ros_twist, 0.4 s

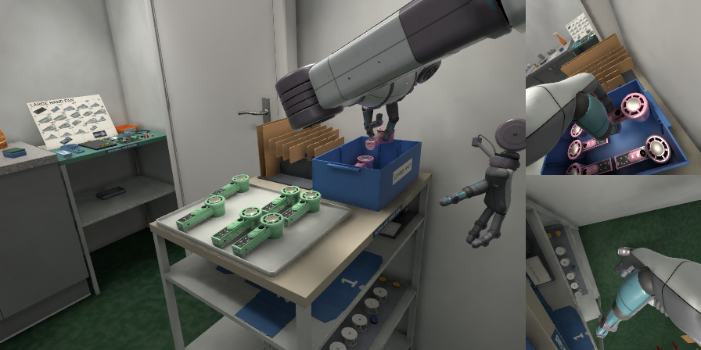R 302 -121 788, 39 72 -57, -41 -42 -81, 119, tips 21 -14 152, 30 130 154, 6 130 155. L 600 -163 973, 1 -7 -100, -95 -31 1, 9, tips 22 -38 153, 24 -80 154, 9 -56 79. Base. Camera -59 763 1237, 78 -53 -33, -58 -81 -7

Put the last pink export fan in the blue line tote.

right_twist: {linear: {x: 0.000, y: 0.000, z: 0.000}, angular: {x: 0.00, y: 0.00, z: 0.00}}
right_gripper: {position: 0.119}
right_thumb: {thumb_x: 0.000, thumb_y: 0.000, thumb_z: 0.000}
right_index: {index_x: 0.000, index_y: 0.000, index_z: 0.000}
right_middle: {middle_x: 0.000, middle_y: 0.000, middle_z: 0.000}
left_twist: {linear: {x: 0.001, y: -0.002, z: -0.178}, angular: {x: -0.02, y: -0.01, z: 0.02}}
left_gripper: {position: 0.000}
left_thumb: {thumb_x: 0.000, thumb_y: 0.000, thumb_z: 0.000}
left_index: {index_x: 0.000, index_y: 0.000, index_z: 0.000}
left_middle: {middle_x: 0.000, middle_y: 0.000, middle_z: 0.000}
cmd_vel: {linear: {x: 0.000, y: 0.000}, angular: {z: 0.000}}
